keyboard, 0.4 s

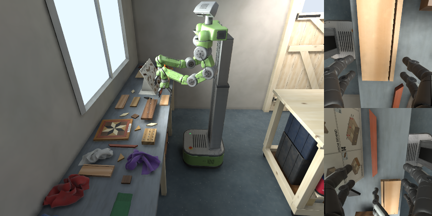R -42 804 1846, 0 100 -3, 99 -1 -12, 104, tips 19 -60 147, 18 60 147, -18 60 147, -18 -60 147. L -8 877 1713, 1 100 0, -99 1 11, 100, tips 18 58 147, 18 -58 147, -18 -58 147, -18 58 147. Base. Camera 1729, -2 51 86, 100 5 0

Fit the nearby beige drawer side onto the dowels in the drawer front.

L> f15
